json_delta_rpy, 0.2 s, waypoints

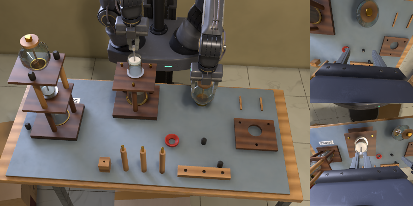R 362 -67 346, 0 0 -100, 0 100 0, 12. L 460 200 237, 0 0 -100, 0 100 0, 67. Base. Camera 1317 86 1280, -60 -5 -80, -7 100 0

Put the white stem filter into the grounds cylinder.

{"right": {"position": {"x": 0.0, "y": 0.0, "z": -45.0}, "rotation": {"roll": 0.0, "pitch": 0.0, "yaw": -0.1}, "grip": 0.00}, "left": {"position": {"x": 0.3, "y": -0.9, "z": 0.0}, "rotation": {"roll": 0.2, "pitch": -0.1, "yaw": -0.1}}, "base": {"forward": 0.1, "left": 0.5, "turn_left": 0.0}}
